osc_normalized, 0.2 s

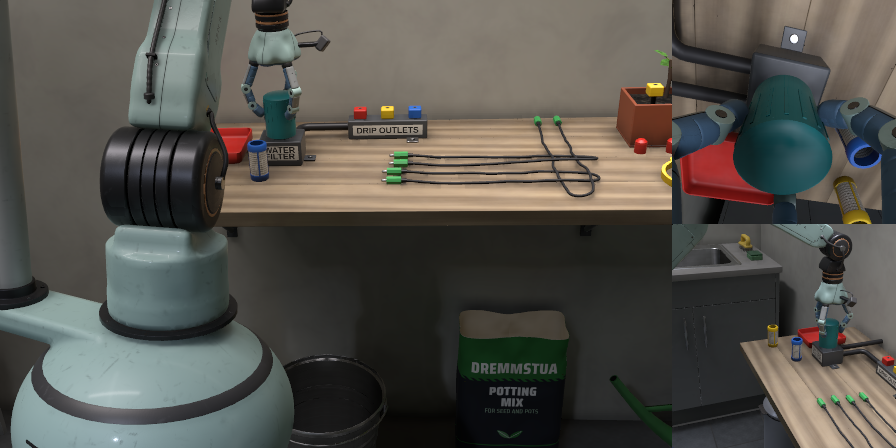R 520 166 106, 0 0 -100, -100 -5 0, 54, tips 0 -36 146, 30 17 147, -29 18 147. Camera -715 -557 582, 80 40 -45, 43 -90 -4

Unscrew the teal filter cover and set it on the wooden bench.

[0.002, 0.000, -0.005, 0.000, 0.000, -0.360, 0.13, 0.000, -0.026, 0.002, 0.034, 0.022, 0.003, -0.031, 0.018, 0.003]
